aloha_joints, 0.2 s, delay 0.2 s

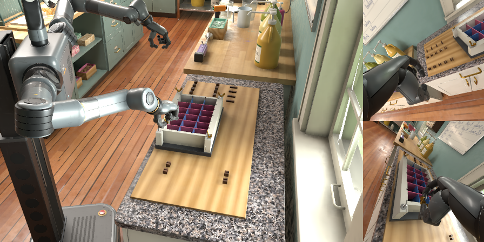R joints 42 102 -51 139 75 -28 22, 503 -197 135, 14 11 -98, 74 64 18, 2, tips 17 32 107, 25 55 109, 6 45 64, -14 42 57. L joints 116 115 -114 129 83 -52 34, 522 363 217, 0 0 -100, -100 10 0, 9, tips 17 -29 108, 25 -64 109, 6 -44 75, -13 -40 67. Torso joints 689. Base. Camera 405 -1301 874, 11 83 -55, 99 -13 0
[2.019, 2.000, -1.991, 2.251, 1.454, -0.905, 0.591, 0.09, 0.017, -0.029, 0.108, 0.025, -0.064, 0.109, 0.006, -0.044, 0.075, -0.013, -0.040, 0.067, 0.736, 1.772, -0.896, 2.419, 1.302, -0.487, 0.378, 0.02, 0.017, 0.032, 0.107, 0.025, 0.055, 0.109, 0.006, 0.045, 0.064, -0.014, 0.042, 0.057, 0.689, 0.000, 0.000, 0.000]

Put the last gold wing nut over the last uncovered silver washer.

[2.019, 2.002, -1.991, 2.253, 1.452, -0.905, 0.591, 0.09, 0.017, -0.029, 0.108, 0.025, -0.064, 0.109, 0.006, -0.044, 0.075, -0.013, -0.040, 0.067, 0.714, 1.801, -0.910, 2.470, 1.443, -0.406, 0.159, 0.00, 0.018, 0.036, 0.106, 0.025, 0.051, 0.106, 0.006, 0.045, 0.064, -0.013, 0.042, 0.056, 0.689, 0.000, 0.000, 0.000]
